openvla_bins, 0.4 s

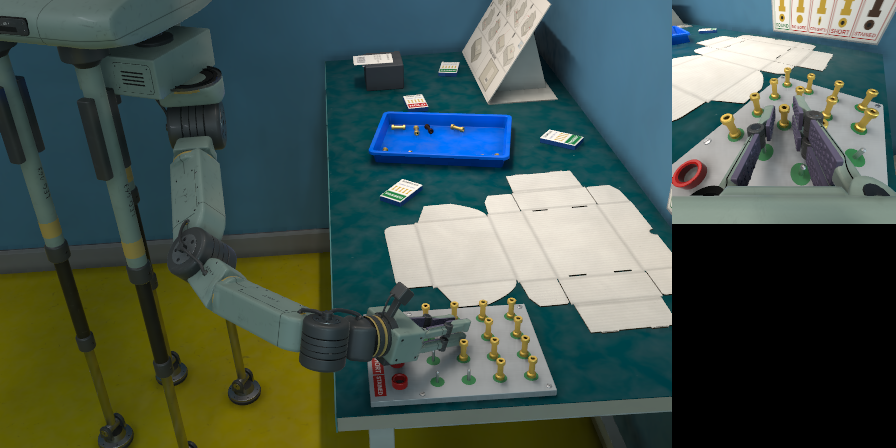R 185 166 1214, 82 -1 57, 52 42 -74, 22. Base. Camera 839, -7 -85 -53

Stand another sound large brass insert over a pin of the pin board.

122 118 120 128 128 128 47 128 128 128
